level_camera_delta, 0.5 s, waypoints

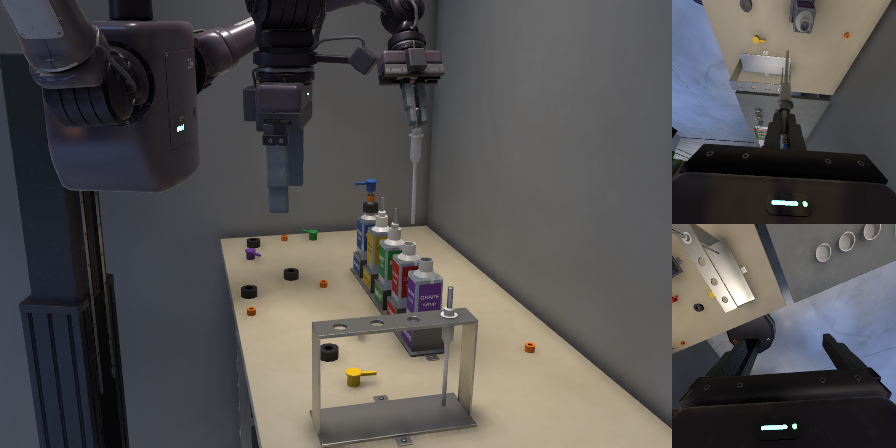R -55 184 739, 0 100 0, -8 0 -100, 110. L 146 166 1187, 11 86 -49, 97 0 22, 8. Base. Camera 634, 0 29 96, 100 -1 0

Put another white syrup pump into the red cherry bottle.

R500500501500500500500 L510532616500500500492 B500500500
